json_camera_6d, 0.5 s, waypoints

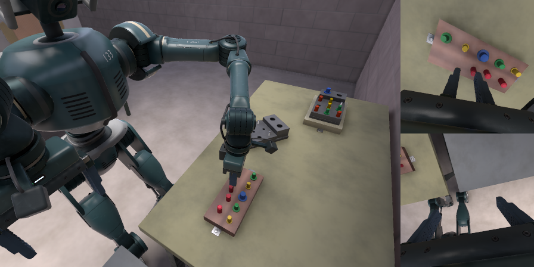R -215 131 337, 5 76 64, -54 56 -63, 110. L 103 130 629, 5 76 65, -35 62 -70, 28. Base. Camera 582, -5 -76 -64
{"right": {"position": [-0.215, 0.131, 0.337], "rotation": [0.840, 0.319, -0.439, -0.541, 0.560, -0.627], "gripper": 0.110}, "left": {"position": [0.103, 0.130, 0.629], "rotation": [0.935, 0.195, -0.295, -0.350, 0.623, -0.700], "gripper": 0.028}, "base": [0.000, 0.000, 0.000]}

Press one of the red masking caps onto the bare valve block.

{"right": {"position": [-0.214, 0.130, 0.337], "rotation": [0.840, 0.319, -0.439, -0.541, 0.560, -0.627], "gripper": 0.110}, "left": {"position": [0.099, 0.133, 0.626], "rotation": [0.950, 0.167, -0.263, -0.308, 0.629, -0.714], "gripper": 0.028}, "base": [0.000, -0.001, 0.000]}
